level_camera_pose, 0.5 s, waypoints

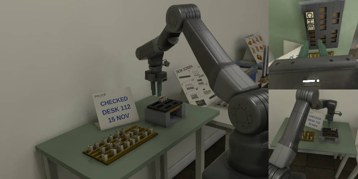R 88 463 1380, 0 100 0, 73 0 -68, 27. Base. Camera 609, -2 30 95, 100 6 0
R522616595500600500573500432027 B500500500

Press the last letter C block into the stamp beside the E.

R493618556500600500574500433027
